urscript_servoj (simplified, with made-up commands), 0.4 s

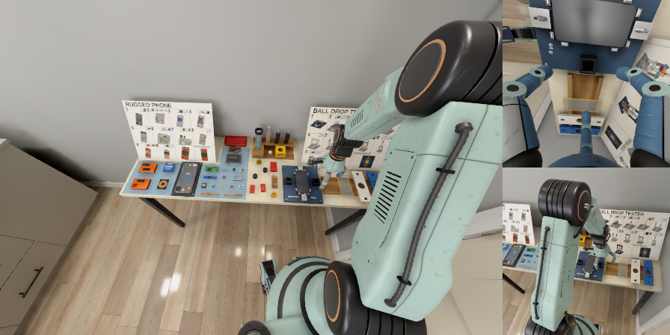R joints 21 29 118 -2 26 15, 384 -171 94, -1 -6 -100, 83 -56 2, 104, tips 0 -63 147, 50 29 147, -51 29 147. Torso joints 286. Base. Camera 41 202 744, 54 -6 -84, -11 -99 0
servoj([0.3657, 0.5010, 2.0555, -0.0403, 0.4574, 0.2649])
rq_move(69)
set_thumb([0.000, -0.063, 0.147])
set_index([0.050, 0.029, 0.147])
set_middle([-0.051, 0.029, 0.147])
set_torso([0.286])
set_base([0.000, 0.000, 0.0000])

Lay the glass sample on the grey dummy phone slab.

servoj([0.4365, 0.5363, 2.0243, -0.1116, 0.4505, -0.5325])
rq_move(128)
set_thumb([0.000, -0.049, 0.146])
set_index([0.033, 0.019, 0.140])
set_middle([-0.035, 0.020, 0.142])
set_base([0.000, 0.000, 0.0004])
